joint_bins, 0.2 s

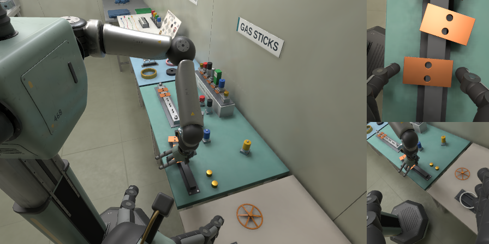R joints -16 80 44 126 -69 39 167, 422 -275 462, 25 78 -58, 91 -39 -13, 126, tips 0 -75 145, 23 74 147, 0 74 147, -23 74 147. L joints 85 8 -131 90 -71 2 12, 411 176 33, -17 38 -91, 94 34 -4, 78, tips 0 49 145, 23 -102 129, 0 -47 147, -23 -96 135. Torso joints 894. Base. Camera 450 -425 798, -3 75 -67, 100 4 0

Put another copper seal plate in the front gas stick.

128 128 128 128 128 128 128 255 128 128 128 128 128 128 128 128 128 128 128 128 128 128 128 128 128 128 128 135 128 122 128 128 128 128 128 133 128 128 127 127 128 128 128 128
